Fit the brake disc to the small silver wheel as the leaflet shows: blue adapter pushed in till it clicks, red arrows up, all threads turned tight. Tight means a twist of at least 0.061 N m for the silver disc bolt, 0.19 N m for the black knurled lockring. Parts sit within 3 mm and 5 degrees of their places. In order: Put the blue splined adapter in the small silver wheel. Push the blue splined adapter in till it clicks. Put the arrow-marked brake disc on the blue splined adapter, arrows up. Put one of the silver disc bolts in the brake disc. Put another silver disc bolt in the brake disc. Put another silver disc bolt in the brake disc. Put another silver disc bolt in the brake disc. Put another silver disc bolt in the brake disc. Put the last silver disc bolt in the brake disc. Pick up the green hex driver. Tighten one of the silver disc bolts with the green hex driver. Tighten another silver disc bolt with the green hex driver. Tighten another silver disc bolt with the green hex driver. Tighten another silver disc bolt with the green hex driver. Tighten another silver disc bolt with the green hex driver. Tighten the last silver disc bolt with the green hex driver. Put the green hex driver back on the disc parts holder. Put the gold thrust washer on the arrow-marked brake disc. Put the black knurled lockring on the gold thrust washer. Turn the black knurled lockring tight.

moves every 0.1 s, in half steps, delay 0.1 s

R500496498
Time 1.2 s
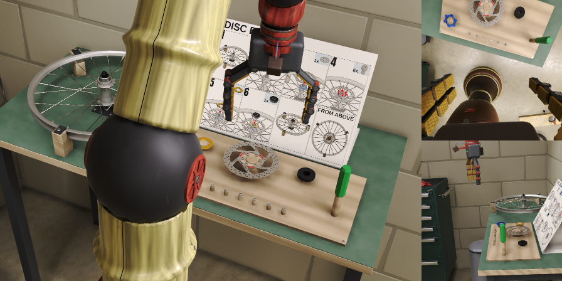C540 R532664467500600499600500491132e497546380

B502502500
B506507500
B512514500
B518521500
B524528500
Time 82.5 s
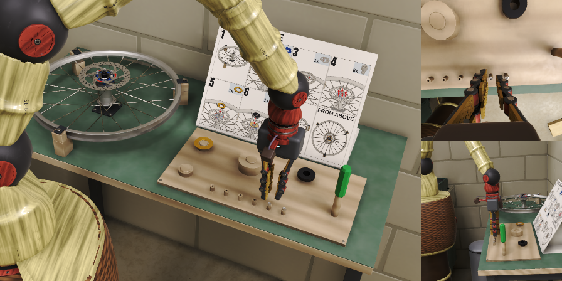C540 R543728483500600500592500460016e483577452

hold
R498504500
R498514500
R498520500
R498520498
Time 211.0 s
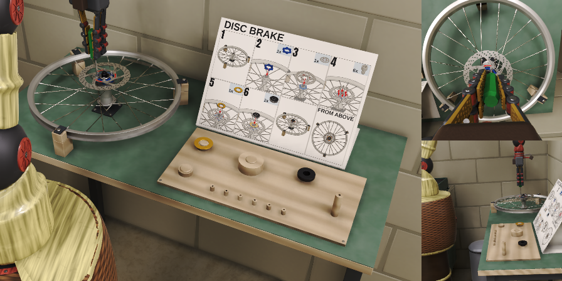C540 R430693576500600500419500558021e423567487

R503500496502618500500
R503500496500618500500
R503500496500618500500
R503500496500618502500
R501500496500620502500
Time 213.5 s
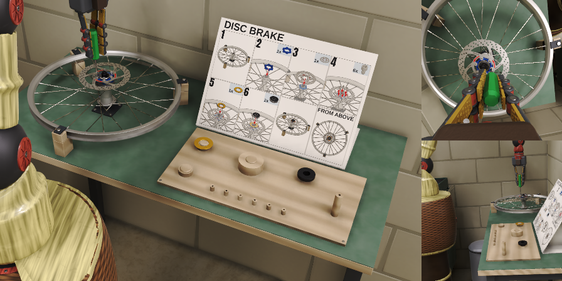C540 R430694576500600501440501420021e422567486

hold
R501498496498488500500
R501498496498476500500
R501498496500478502500
R501498494500490502500
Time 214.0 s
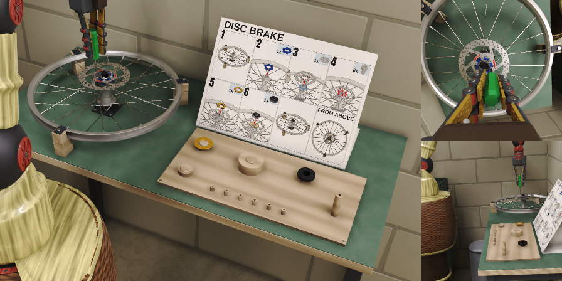C540 R430694576501600500448501414021e422567486

hold
R501498496
hold
R501492496
R501486496
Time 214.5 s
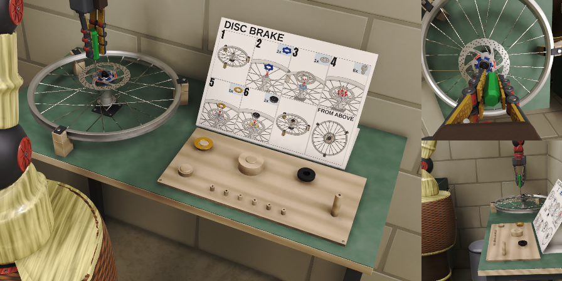C540 R430693576500600501450501413021e422567486

R501480496498482500500
R502482500500448500500
R505486505500416500500
R507488507500394500500
R507486507500384500500
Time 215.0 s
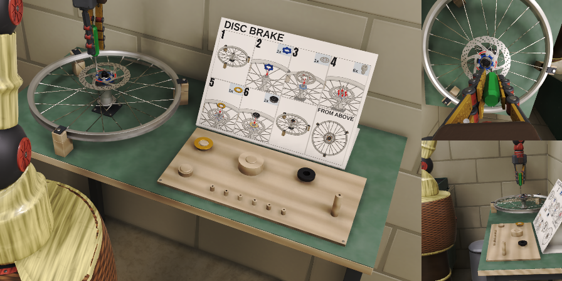C540 R430691576500600500489500401021e422566485

R505486505500380500500
R506486503500380500500
R506488503500382500500
R505488505500382500500
R507492507500380500500
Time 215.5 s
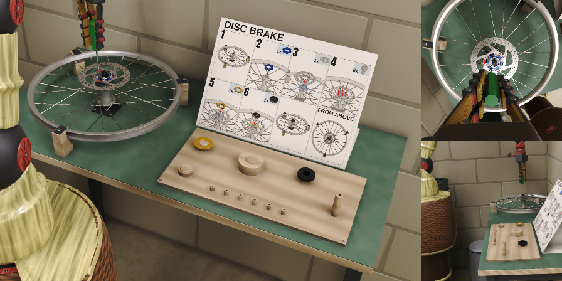C540 R431688578500600500586500449021e423566486

R507496507500380500500
R507498507500380500500
R505496507502380500500
R505494507502380500500
R507496505502380498500
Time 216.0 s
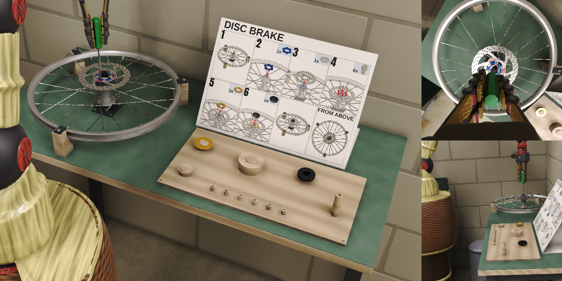C540 R432688581499600500591501540021e424567488

R507498507500380498500
R507498507500380500500
R505498507500380500500
R507496507502380500500
R507496507502380500500
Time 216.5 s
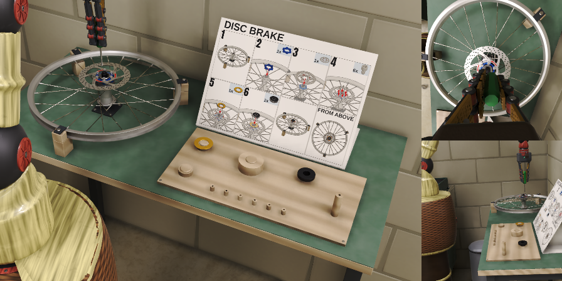C540 R433688583500600500499500600021e424569490

R505498505500382500500
R504508501500382498500
R502514498500388500500
R502516498500400500500
R502508498502430500500
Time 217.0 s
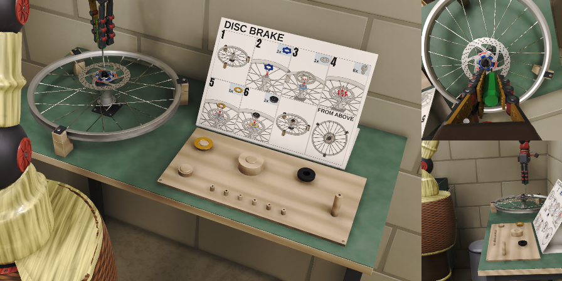C540 R434690584500600499421500561021e424570491

R500502498502466500500
R501496496
R501496496500498500500
hold
hold
